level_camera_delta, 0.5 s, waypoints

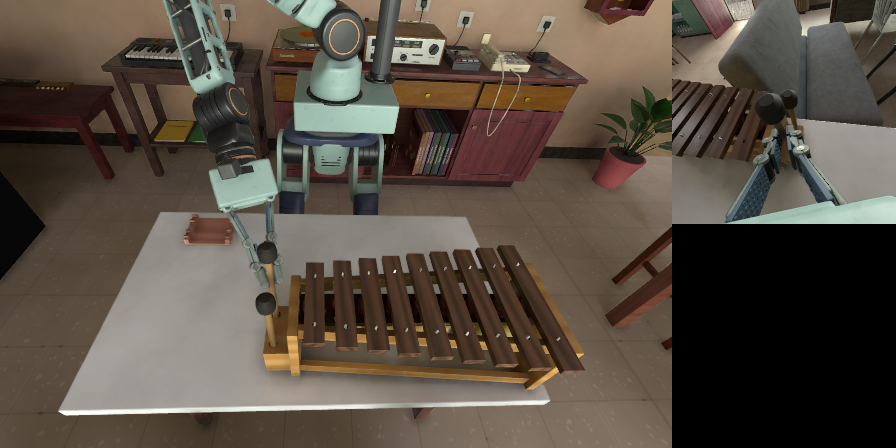R -87 440 317, 31 68 -66, -91 0 -42, 10. Base. Camera 1376, 4 71 71, 100 -5 0

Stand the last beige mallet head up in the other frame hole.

R500513500500501500490 B500500500
